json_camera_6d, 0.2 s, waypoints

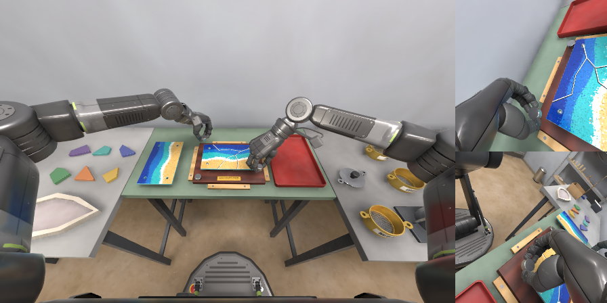R 115 53 544, 0 67 74, -93 28 -25, 17, tips 15 30 124, 24 61 125, 6 63 125, -10 42 56, -22 42 51. L -103 -64 647, -1 67 74, -62 58 -53, 17, tips 15 -30 124, 24 -62 125, 6 -61 126, -10 -43 56, -22 -42 51. Base. Head 0 46. Camera 527, 0 -66 -75
{"right": {"position": [0.115, 0.053, 0.544], "rotation": [0.378, 0.689, -0.618, -0.926, 0.280, -0.255], "gripper": 0.017, "thumb": [0.015, 0.030, 0.124], "index": [0.024, 0.061, 0.125], "middle": [0.006, 0.063, 0.125], "ring": [-0.010, 0.042, 0.056], "little": [-0.022, 0.042, 0.051]}, "left": {"position": [-0.103, -0.064, 0.647], "rotation": [0.783, 0.468, -0.411, -0.622, 0.579, -0.527], "gripper": 0.017, "thumb": [0.015, -0.030, 0.124], "index": [0.024, -0.062, 0.125], "middle": [0.006, -0.061, 0.126], "ring": [-0.010, -0.043, 0.056], "little": [-0.022, -0.042, 0.051]}, "base": [0.000, 0.000, 0.000], "head": [0.000, 0.806]}

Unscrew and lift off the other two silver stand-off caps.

{"right": {"position": [0.121, 0.061, 0.541], "rotation": [0.386, 0.686, -0.616, -0.922, 0.285, -0.260], "gripper": 0.002, "thumb": [0.016, 0.045, 0.120], "index": [0.022, 0.054, 0.123], "middle": [0.006, 0.056, 0.123], "ring": [-0.011, 0.042, 0.056], "little": [-0.022, 0.042, 0.051]}, "left": {"position": [-0.108, -0.068, 0.655], "rotation": [0.552, 0.629, -0.547, -0.834, 0.410, -0.370], "gripper": 0.003, "thumb": [0.017, -0.048, 0.119], "index": [0.023, -0.055, 0.123], "middle": [0.006, -0.052, 0.122], "ring": [-0.010, -0.043, 0.056], "little": [-0.021, -0.041, 0.051]}, "base": [0.001, 0.000, -0.001], "head": [0.000, 0.806]}
